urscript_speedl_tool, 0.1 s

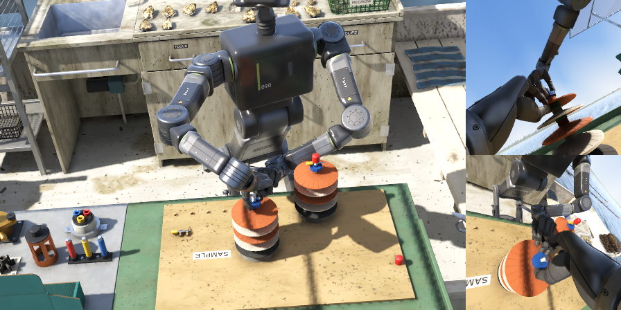R -42 1326 1387, 0 100 0, 51 0 86, 33, tips 15 22 124, 24 70 125, 6 70 125, -10 40 66, -21 40 59. L -28 1366 1447, -23 21 -95, 5 98 20, 0, tips 15 -40 124, 16 -53 125, 7 -45 63, -10 -43 56, -22 -42 51. Base. Camera 1538, -5 64 77, 100 8 0

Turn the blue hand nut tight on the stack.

speedl(in_tool([0.000, 0.000, 0.000, 0.00, 0.00, 0.00]), a=5) # right
rq_move(199) # right
set_thumb([0.010, 0.150, -0.029]) # right
set_index([-0.008, -0.051, -0.016]) # right
set_middle([0.000, -0.015, -0.018]) # right
set_ring([0.001, 0.001, -0.009]) # right
set_little([-0.003, -0.001, -0.011]) # right
speedl(in_tool([0.000, 0.000, 0.000, 0.00, 0.00, 0.00]), a=5) # left
rq_move(255) # left
set_thumb([0.000, 0.000, 0.000]) # left
set_index([0.000, 0.000, 0.000]) # left
set_middle([0.000, 0.000, 0.000]) # left
set_ring([0.000, 0.000, 0.000]) # left
set_little([0.000, 0.000, 0.000]) # left
set_base([0.000, 0.000, 0.00])
